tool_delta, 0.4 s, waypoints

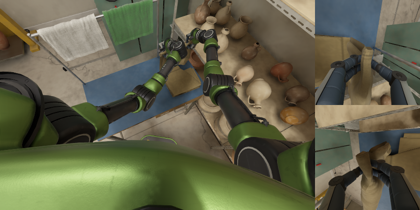R 230 671 746, -20 89 41, 42 45 -78, 4, tips 0 -11 143, 12 10 144, -12 10 144. L 51 673 663, -20 89 41, -39 -45 80, 4, tips 0 11 142, 12 -9 144, -12 -11 145. Base. Camera 1720, 0 94 35, 100 0 0

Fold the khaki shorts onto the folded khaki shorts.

R499545513500500500496t500517491i500486494m500486494 L499454512500500500496t500483492i500513494m500515493 B500500500
